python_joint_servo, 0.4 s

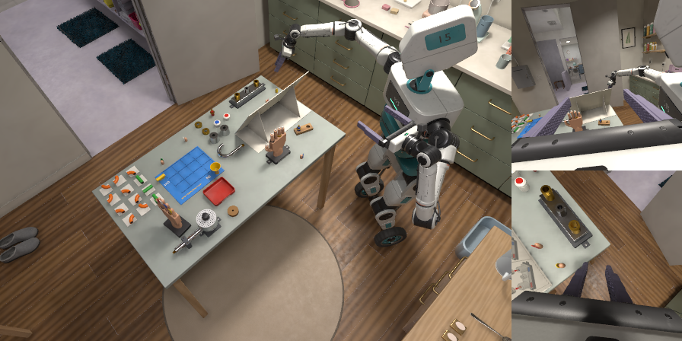R joints 98 72 -107 55 -81 61 -4, 541 -665 101, 39 -9 -92, -24 -97 0, 42. L joints 41 50 21 135 -65 74 3, 326 146 472, 38 -92 -11, -92 -38 -2, 128. Torso joints 381. Base. Camera 871 992 1526, -4 -56 -83, -98 18 -7
right.servo_j([1.716, 1.264, -1.864, 0.967, -1.413, 1.058, -0.077])
right.gripper.move(0.042)
left.servo_j([0.713, 0.866, 0.361, 2.356, -1.128, 1.295, 0.060])
left.gripper.move(0.128)
torso.move(0.381)
base.move(0.000, 0.000, 0.000)

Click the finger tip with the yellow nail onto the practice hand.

right.servo_j([1.672, 1.259, -1.865, 0.960, -1.393, 1.016, -0.085])
right.gripper.move(0.043)
